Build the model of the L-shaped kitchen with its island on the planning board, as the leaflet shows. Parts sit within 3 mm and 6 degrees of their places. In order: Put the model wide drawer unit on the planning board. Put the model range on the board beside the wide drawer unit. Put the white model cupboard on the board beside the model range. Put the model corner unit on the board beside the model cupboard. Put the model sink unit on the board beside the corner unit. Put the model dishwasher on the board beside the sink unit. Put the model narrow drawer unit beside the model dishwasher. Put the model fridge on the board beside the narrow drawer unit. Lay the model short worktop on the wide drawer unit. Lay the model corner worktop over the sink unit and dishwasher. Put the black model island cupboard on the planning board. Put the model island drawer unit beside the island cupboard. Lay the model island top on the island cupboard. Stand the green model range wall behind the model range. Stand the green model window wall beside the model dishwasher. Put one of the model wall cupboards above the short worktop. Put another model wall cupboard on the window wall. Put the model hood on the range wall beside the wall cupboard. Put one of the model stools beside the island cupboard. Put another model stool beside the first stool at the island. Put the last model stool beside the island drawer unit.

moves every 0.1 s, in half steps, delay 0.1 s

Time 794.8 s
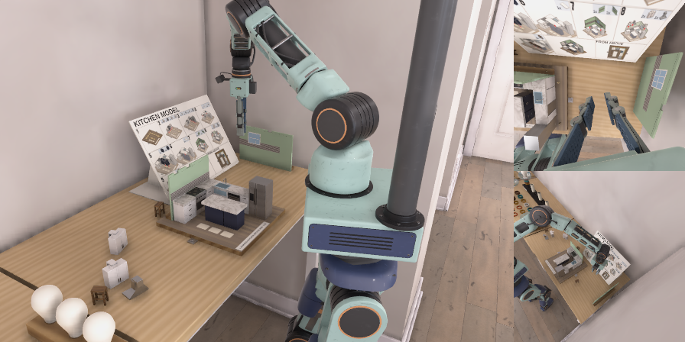C524 R487614595500600499516501599026e495514513

hold
hold
hold
B498495500
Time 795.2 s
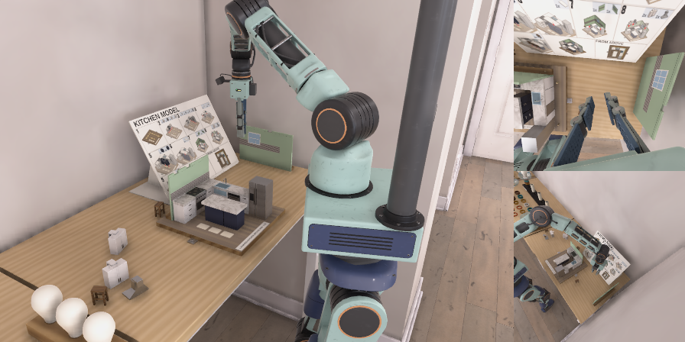C524 R487614595501600500515500599026e495514513

B495488500
B491480500
B489474500
B488470500
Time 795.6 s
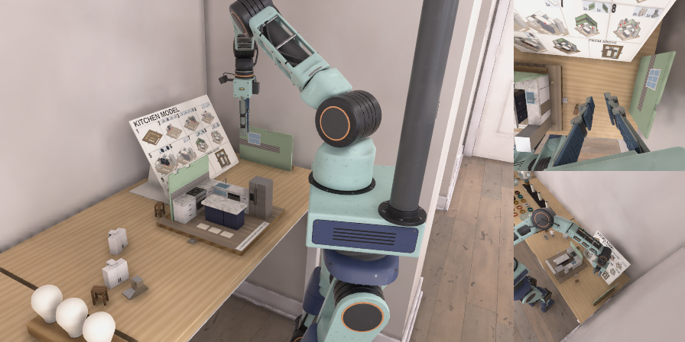C524 R490614600501600500515500599026e497514517

B488472500
B489475500
B492481500
B496489500
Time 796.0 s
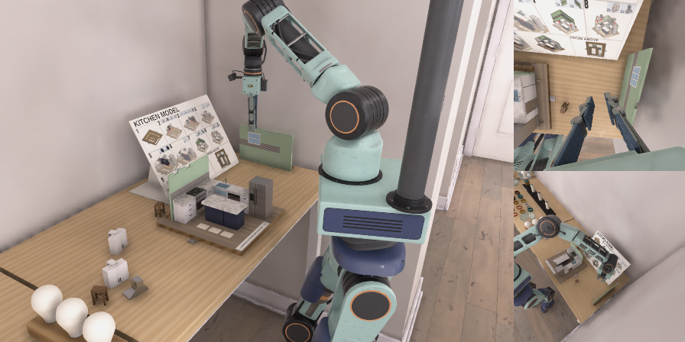C524 R497614611500600500515500599026e504514528

hold
hold
hold
hold
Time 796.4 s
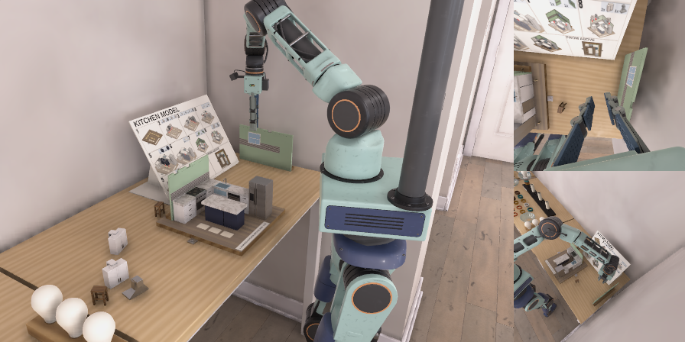C524 R498614613500600500515500599026e505514531

hold
hold
R507500512500504500500
R514500527500508500500
R524502540500520500500
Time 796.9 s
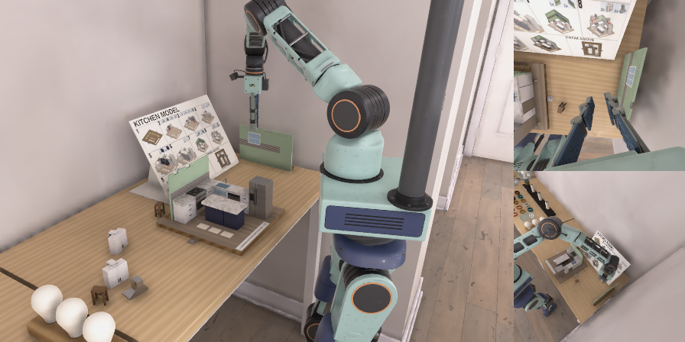C524 R498614614501600500516500599026e506514531

R529502548500532502500
R533502554500538502500
R533502554500538500500
R527506550500532500500
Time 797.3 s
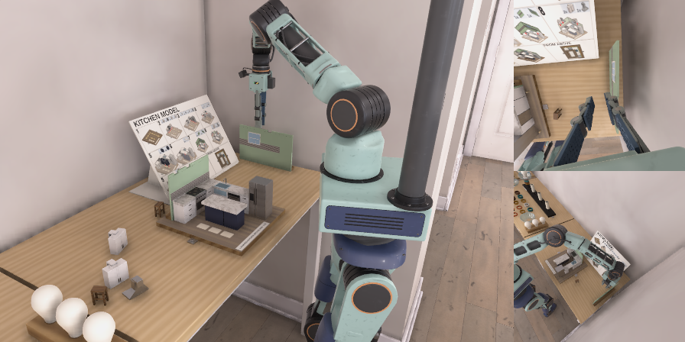C524 R504614624500600500536500593026e509521539

R520512537500522502500
R513518523502512502500
R505522508502504500500
R502514502
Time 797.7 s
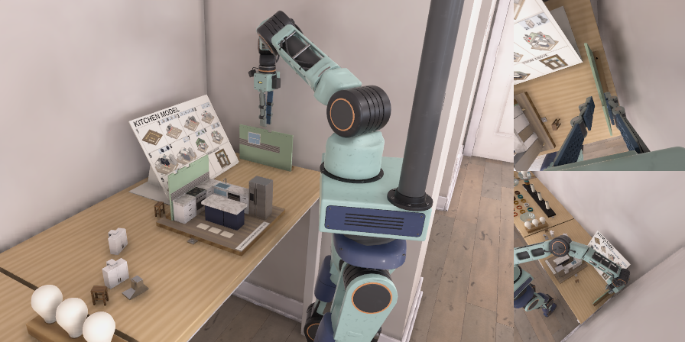C524 R509617632499600499553501585026e514529547

R500504500
hold
hold
R498508500
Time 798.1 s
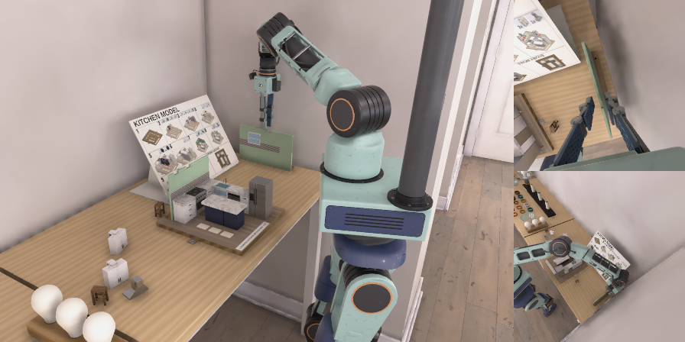C524 R509619632500600500553500585026e513529547

R498518500
R498532500
R500540500
R500536500
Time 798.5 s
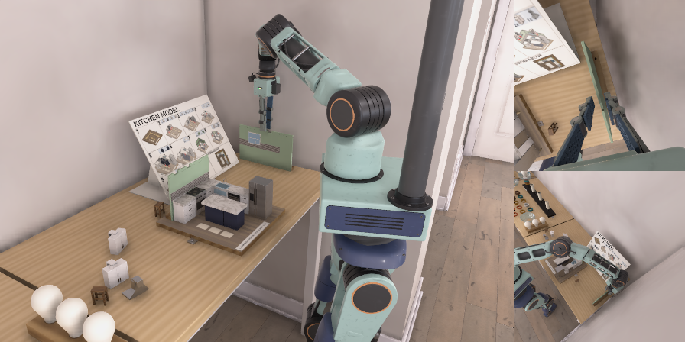C524 R509622632500600500553500585026e513531547

R500526500
R500516500
R500512500
hold
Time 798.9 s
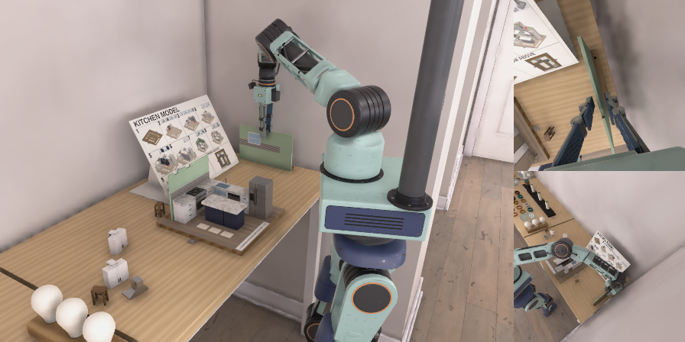C524 R509628632500600500553500585026e513534548

hold
hold
R500500500500500500474
hold
hold
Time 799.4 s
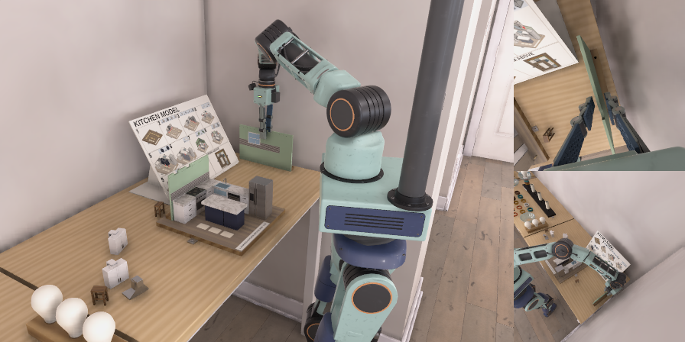C524 R509629632500600500553500585026e512534548

hold
hold
hold
hold
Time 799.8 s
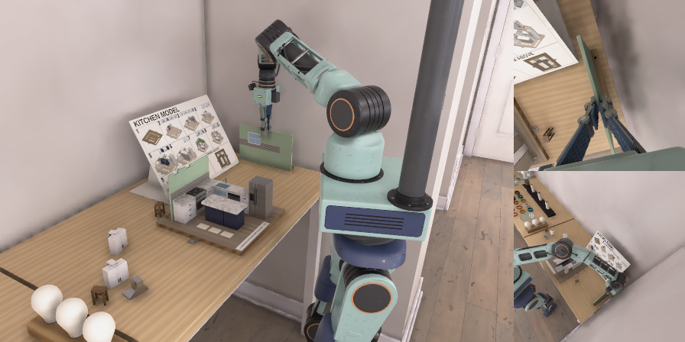C524 R509629632500600500553500585005e512534548

hold
R500480500
R500458498
R499436490
R496424474
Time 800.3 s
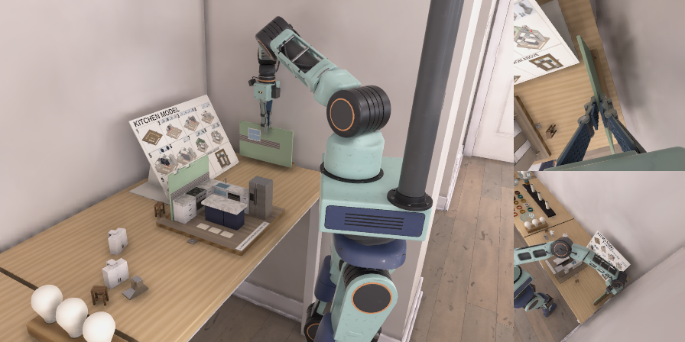C524 R509624632500600500553500585005e513532548

R488432441
R480446409500498500500
R475464388
R473478380e470426402
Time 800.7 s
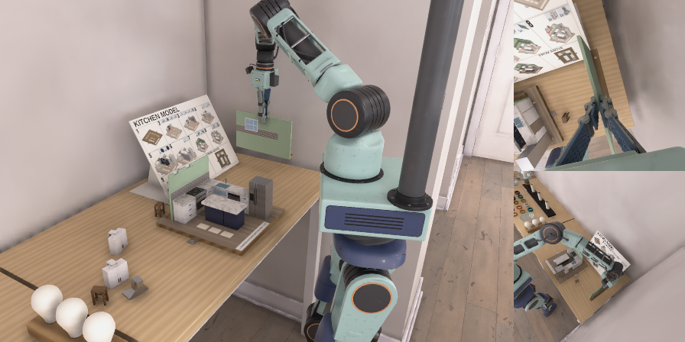C524 R505610617499600501552500585005e509516535

R473488378498498498500
R474492376
R474496376498498500500
R474500376
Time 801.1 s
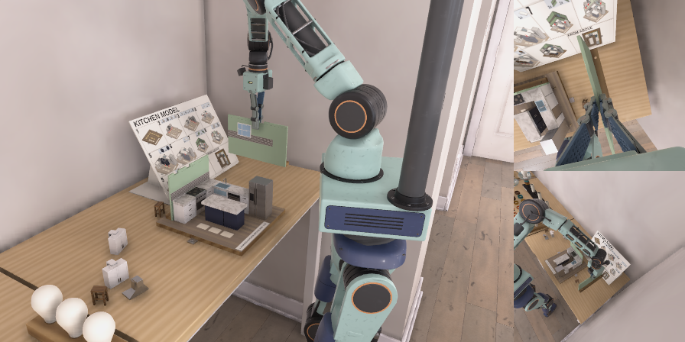C524 R500608590499600501551499586005e504500514

R473504378498498500500
R473508378
R475514382498498498500
R475520386
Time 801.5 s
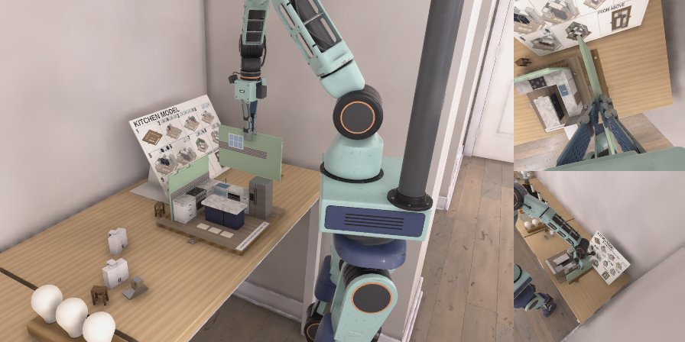C524 R494609563499600501550500587005e508489494

R480530407
R486538433
R492540461
R497532488
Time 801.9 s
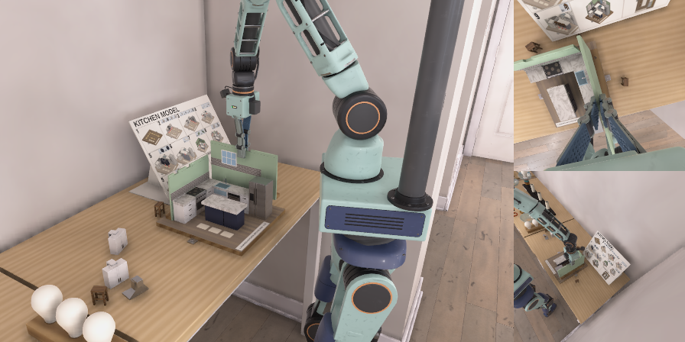C524 R490617545500600501549499587005e509486483

R500518498
hold
hold
R500500500
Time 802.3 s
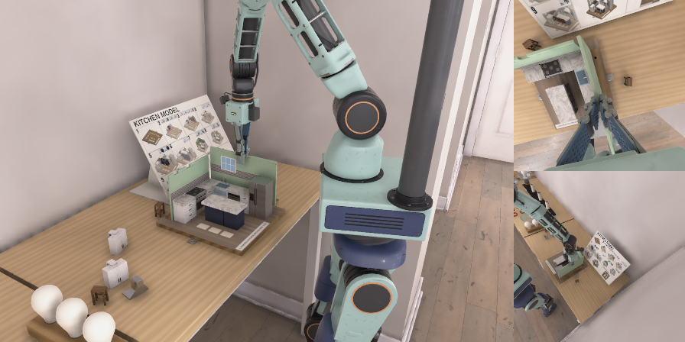C524 R490620544500600500549500587005e507488484

hold
R498500498
R496502494
R496506492498498502500
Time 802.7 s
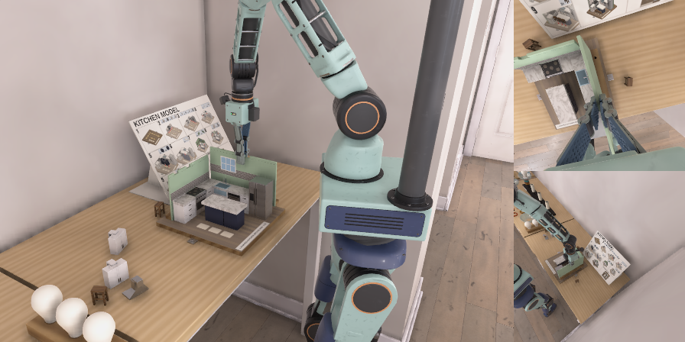C524 R489620544500600500550500587005e507488484

R496506492
R496506496
R496508496
R498510498
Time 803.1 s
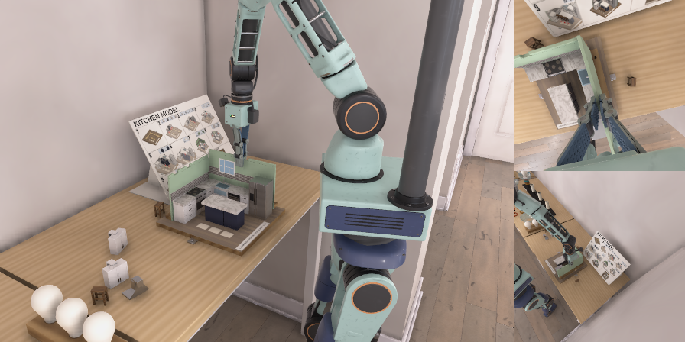C524 R488622543499600499549501587005e507488485

R502512500
R502512500
R500510500
R498510500
